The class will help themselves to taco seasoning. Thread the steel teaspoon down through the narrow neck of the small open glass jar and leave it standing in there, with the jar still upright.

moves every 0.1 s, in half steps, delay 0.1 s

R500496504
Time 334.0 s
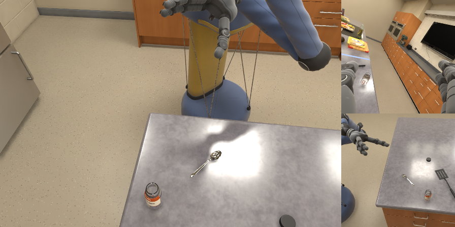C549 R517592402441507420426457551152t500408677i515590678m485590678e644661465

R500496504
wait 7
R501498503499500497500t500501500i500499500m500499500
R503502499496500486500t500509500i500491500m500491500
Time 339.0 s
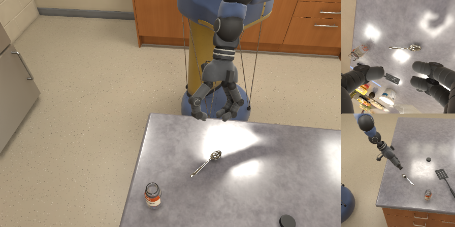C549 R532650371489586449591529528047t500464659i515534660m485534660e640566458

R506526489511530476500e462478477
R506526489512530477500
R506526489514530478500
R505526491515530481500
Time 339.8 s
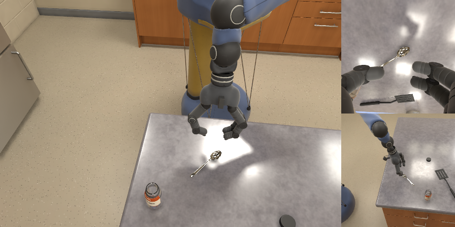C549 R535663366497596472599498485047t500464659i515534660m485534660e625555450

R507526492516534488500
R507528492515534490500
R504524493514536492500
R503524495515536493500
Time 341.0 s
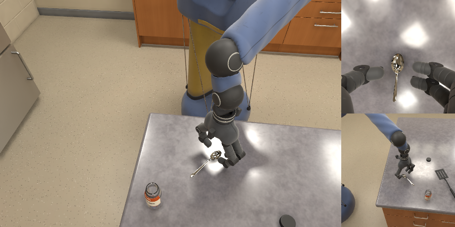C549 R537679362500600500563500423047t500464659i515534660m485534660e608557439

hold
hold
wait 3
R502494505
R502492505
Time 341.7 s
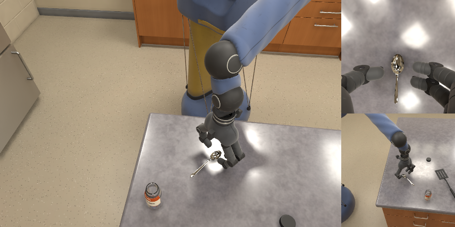C549 R537680362500600500563500422047t500464659i515534660m485534660e608557439

hold
hold
hold
R501498503
R500502504498500499500t500502500i500498499m500498499
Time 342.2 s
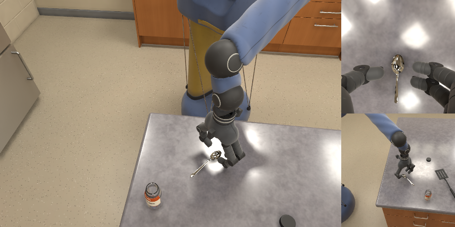C549 R537679362500600500563500422047t500464659i515534660m485534660e608557439

R502504505t500503500i500497500m500497500
R502506505t500501500i500498500m500498500
R503506504498498499500t500502499
R501506503t500501500
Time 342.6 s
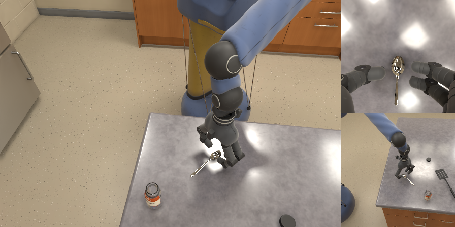C549 R537681363501600499563499422043t500466659i515532660m485532660e608558439

R500506504498498499500t500501500
R500508504
R502506505496500498500
R501506503
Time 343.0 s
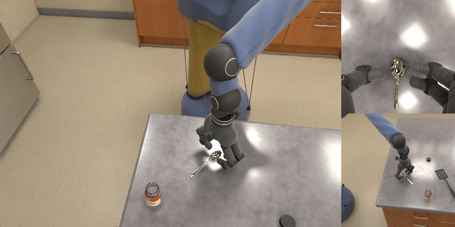C549 R537684363502600498564497423042t500467659i515532660m485532660e608559439

R501506503498498499500
R501508503
R501508503
R501508503
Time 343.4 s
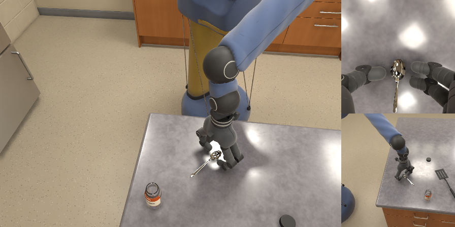C549 R537686363502600498564497423042t500467659i515532660m485532660e608560438

R501506503
R501506503
R501508503
R501508503
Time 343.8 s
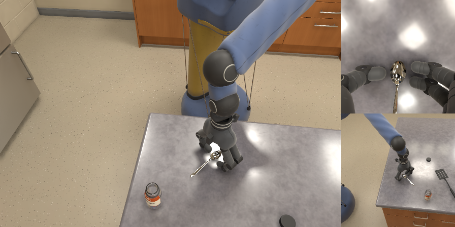C549 R537688363502600498564497423042t500468658i515532660m485532660e608561437

R501494503
hold
hold
hold
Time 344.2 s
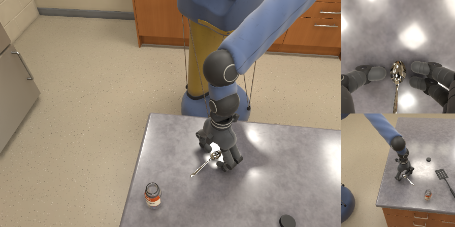C549 R537687363502600498564497423042t500467658i515532660m485532660e608561438

R501496503
hold
Rt500501500i500499500m500499500
R501492503t500502500
R501490503i500499500m500499500
Ri500499500m500499500
Rt500501500i500499500m500499500
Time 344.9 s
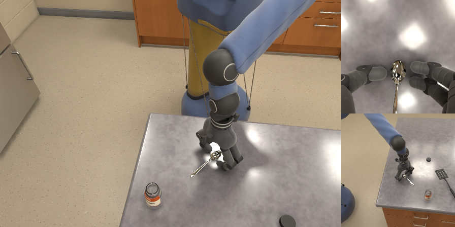C549 R538687363502600498564497423039t500469659i515531660m485531660e608560438

Rt500504500i500495500m500495500
Rt500504500
Rt500504500i500495500m500495500
Ri500495500m500495500
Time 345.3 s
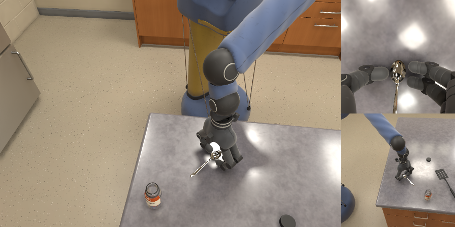C549 R538687363502600498564497423031t500473659i515526660m485526660e608560438

Rt500502500i500495500m500495500
Rt500503500i500495500m500495500
Rt500503500i500495500m500495500
Rt500504500i500495500m500495500
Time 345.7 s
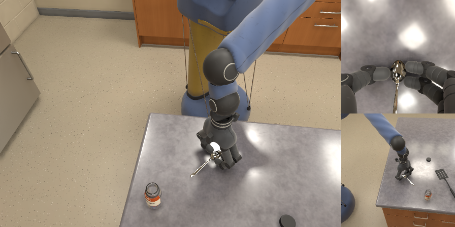C549 R538687363502600498564497423022t500476659i515520660m485520660e608560438

Rt500499499i500500501m500499500
Rt500501498i500500499
Ri500500499
Rt500503499i500498499m500498499
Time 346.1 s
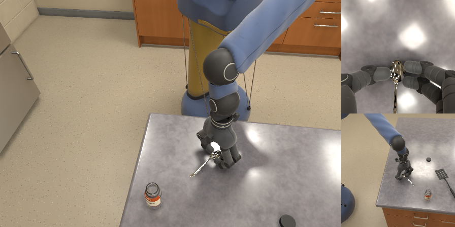C549 R538687363502600498564497423020t500476658i515519660m485519660e608560438

Rt500502500
hold
hold
R499484502499496502500t500502499m500499500
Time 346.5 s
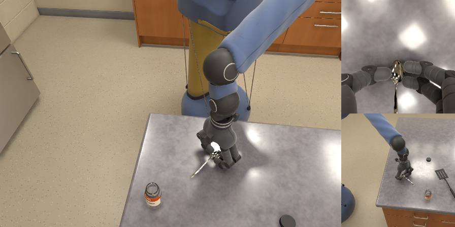C549 R538687363502600498564497423019t500477659i515518659m485518659e608560438

R499468502499490502500
R497452501500482504500
R494444499501476507500
R489438496503470511500
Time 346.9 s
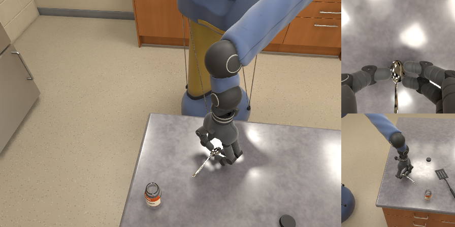C549 R537678362499600497573499432019t500477658i515518659m485518660e610558440

R482432490504466514500
R479432488504464514500e492478507
R475434487506466515500e485472506
R471436486507466515500e491492500
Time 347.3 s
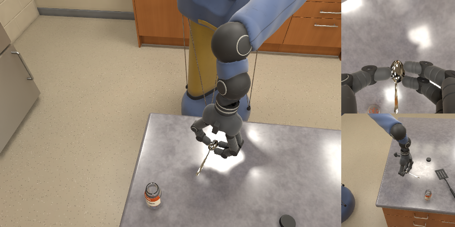C549 R532665359490599499588508453019t500477658i515518659m485518660e611553443

R472442485509466516500
R471446482509466516500
R468446480509466516500
R467450482511466517500
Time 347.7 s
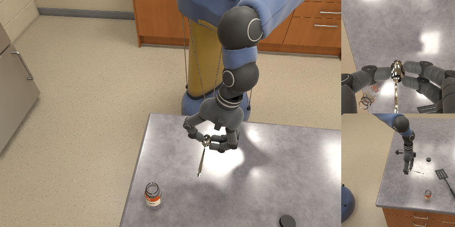C549 R525653355478598501595522478019t500477658i515518659m485518660e611555442

R467452482511468517500
R465454481513468518500
R463456480515468519500
R463460480515470519500
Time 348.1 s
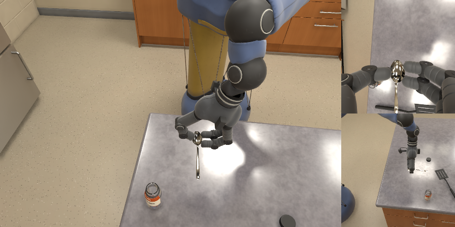C549 R517644350465593504594535504019t500477658i515518659m485518660e611560440

R463462480515470518500
R465464481517470519500
R465466481517472519500e484528480
R465468481519472519500e482516483
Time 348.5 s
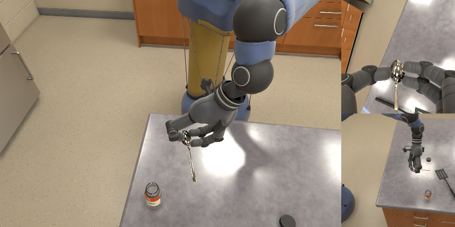C549 R509637345452587506585545529019t500477658i515518659m485518660e610565436

R465470481520472518500
R465474481522474519500
R465476481522474519500
R467480482522474519500
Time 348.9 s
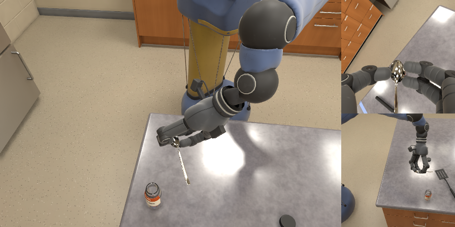C549 R501631340439579509570548552019t500477658i515518659m485518660e607571433

R468480483523476520500
R470482484525478521500
R470484484526478519500
R469488485526478519500
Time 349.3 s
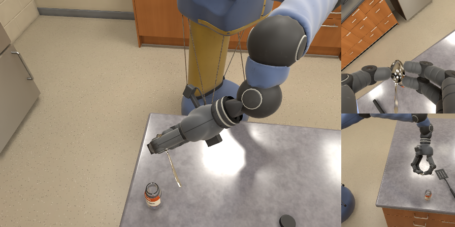C549 R494628336428568511553545572019t500477658i515518659m485518660e605582429

R471490486526480519500
R474494486526480519500
R475494487528482520500
R476498489531484519500
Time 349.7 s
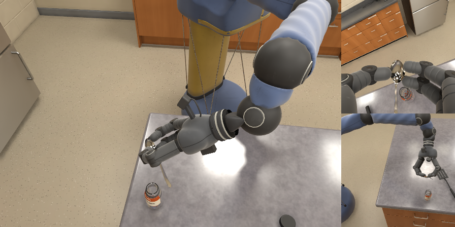C549 R488627332417555512536535587019t500477658i515518659m485518660e603595426

R476500489531484519500
R478504490531484519500
R482506490531486519500
R485506494527490517500
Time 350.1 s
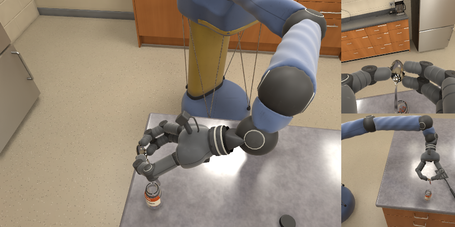C549 R483628329410540514522517596019t500477658i515518659m485518660e599609424

R489506496522492514500
R491504500517494511500
R496500500513496509500
hold
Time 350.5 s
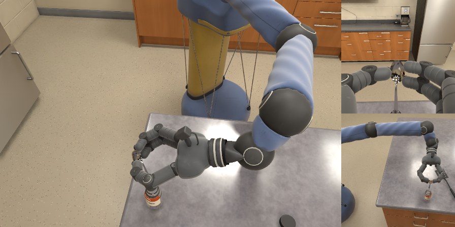C549 R481630328406530515517505598019t500477658i515518659m485518660e597618423

R500496504
R499496506
hold
hold
hold
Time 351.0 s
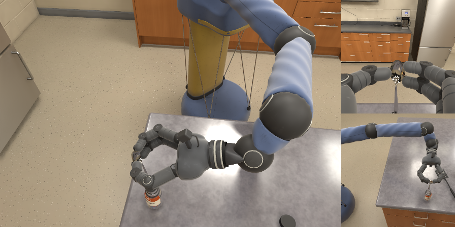C549 R480630328406530515517505598019t500477658i515518659m485518660e597618423

R496502503
R493508501
R493514501
R495518502
R498516504
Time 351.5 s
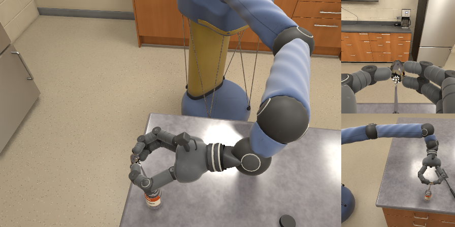C549 R479633327406530515517505598019t500477658i515518659m485518660e596620423

R500512504
R503514504
R504518505
R504522505
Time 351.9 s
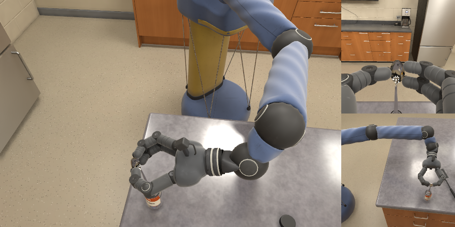C549 R480637327406530515517505598019t500477658i515518659m485518660e596622423

R503524506
R504528505
R506532506
R506534506
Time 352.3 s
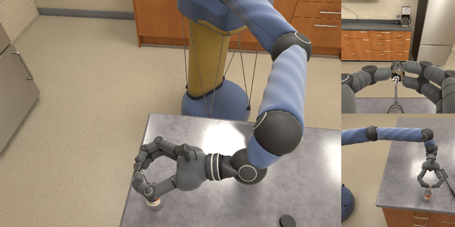C549 R480643327406530515517505598019t500477658i515518659m485518660e597625423

R506536506
R507534504
R507532504
R504530505
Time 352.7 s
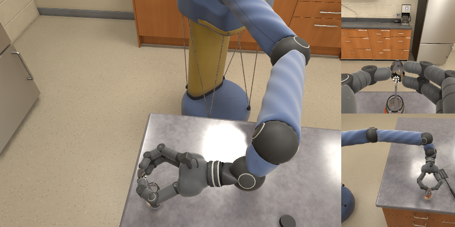C549 R482652327406530515517505598019t500477658i515518659m485518660e597629424

R503528506
R504520505
R504514505
R503510504
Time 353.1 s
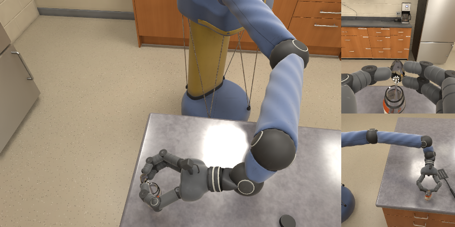C549 R483658327406530515517505598019t500477658i515518659m485518660e598632425

R502506505
R500500504
hold
hold
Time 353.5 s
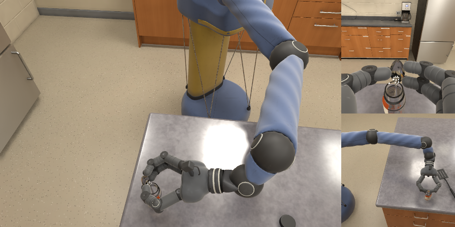C549 R483659327406530515517505598019t500477658i515518659m485518660e598632425

hold
hold
hold
hold
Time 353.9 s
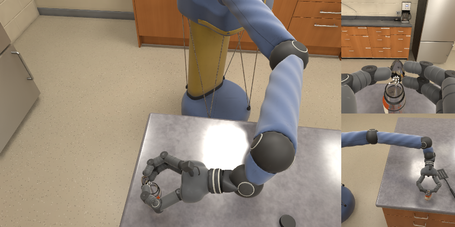C549 R483659327406530515517505598019t500477658i515518659m485518660e598632425

hold
hold
hold
hold
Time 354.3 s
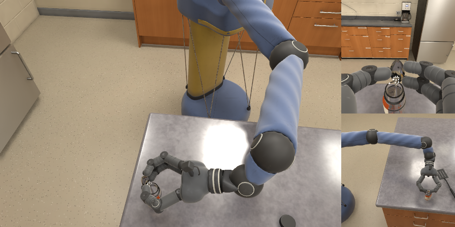C549 R483659327406530515517505598019t500477658i515518659m485518660e598632425

hold
hold
hold
hold
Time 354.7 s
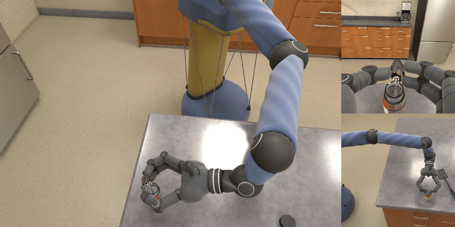C549 R483659327406530515517505598019t500477658i515518659m485518660e598632425

hold
hold
hold
hold
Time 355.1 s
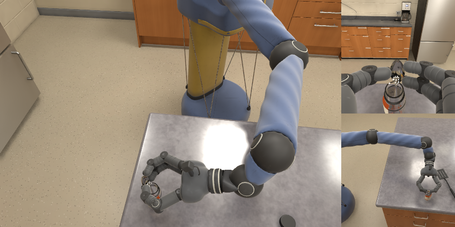C549 R483659327406530515517505598019t500477658i515518659m485518660e598632425

hold
hold
hold
hold
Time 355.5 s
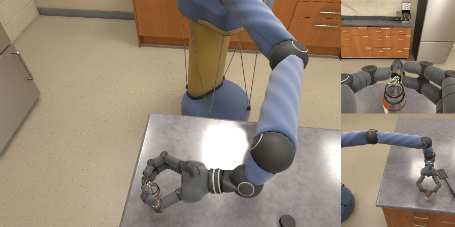C549 R483659327406530515517505598019t500477658i515518659m485518660e598632425

hold
hold
hold
hold
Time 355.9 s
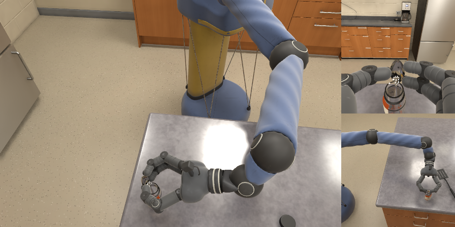C549 R483659327406530515517505598019t500477658i515518659m485518660e598632425

hold
hold
hold
hold
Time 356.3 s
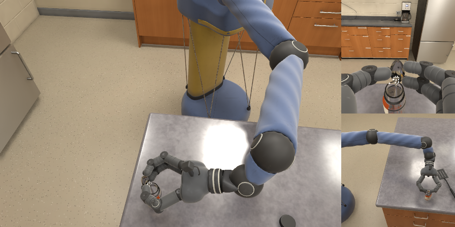C549 R483659327406530515517505598019t500477658i515518659m485518660e598632425

hold
hold
hold
hold
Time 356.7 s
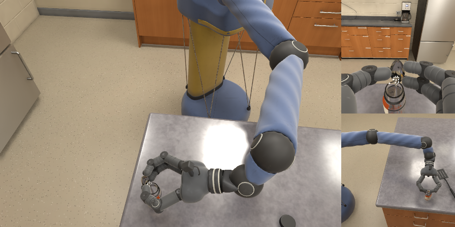C549 R483659327406530515517505598019t500477658i515518659m485518660e598632425

hold
hold
hold
hold
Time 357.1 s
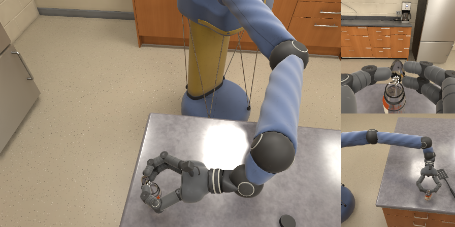C549 R483659327406530515517505598019t500477658i515518659m485518660e598632425

hold
hold
hold
hold
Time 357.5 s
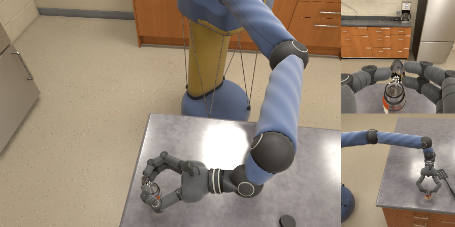C549 R483659327406530515517505598019t500477658i515518659m485518660e598632425

hold
hold
hold
hold
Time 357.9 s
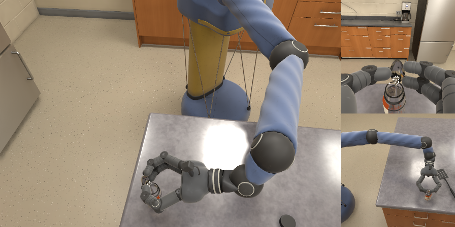C549 R483659327406530515517505598019t500477658i515518659m485518660e598632425

hold
hold
hold
hold
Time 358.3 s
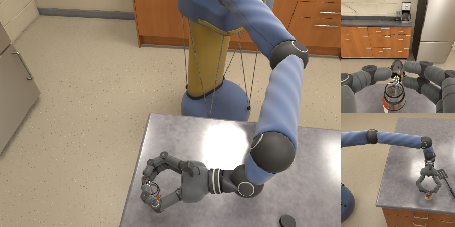C549 R483659327406530515517505598019t500477658i515518659m485518660e598632425

hold
hold
hold
hold
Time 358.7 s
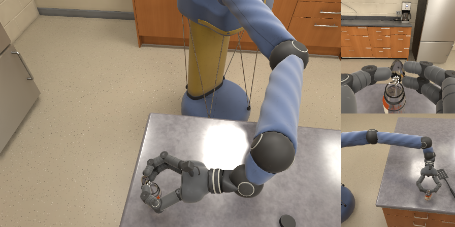C549 R483659327406530515517505598019t500477658i515518659m485518660e598632425

hold
hold
hold
hold
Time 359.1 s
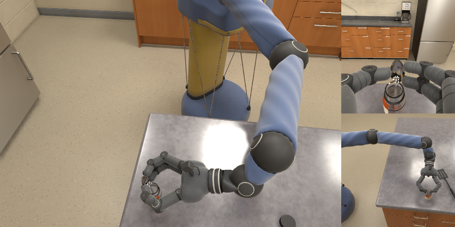C549 R483659327406530515517505598019t500477658i515518659m485518660e598632425

hold
hold
hold
hold
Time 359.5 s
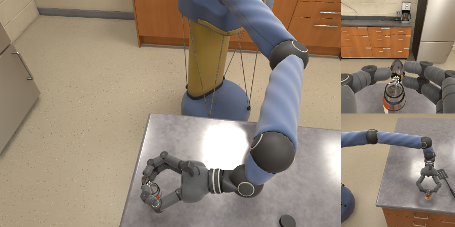C549 R483659327406530515517505598019t500477658i515518659m485518660e598632425

hold
hold
hold
hold
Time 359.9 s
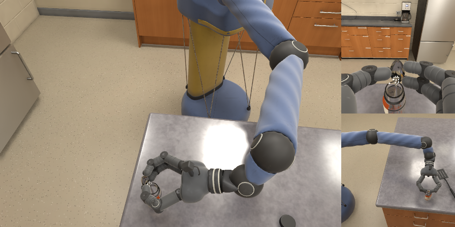C549 R483659327406530515517505598019t500477658i515518659m485518660e598632425

hold
hold
hold
hold
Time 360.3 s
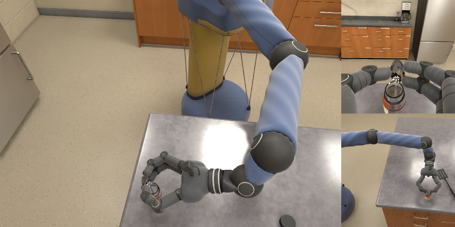C549 R483659327406530515517505598019t500477658i515518659m485518660e598632425

hold
hold
hold
hold
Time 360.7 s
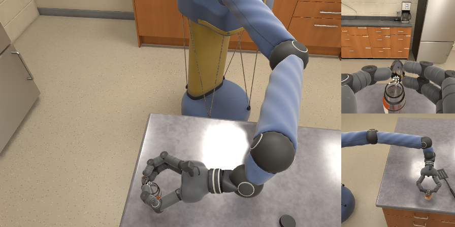C549 R483659327406530515517505598019t500477658i515518659m485518660e598632425

hold
hold
hold
hold
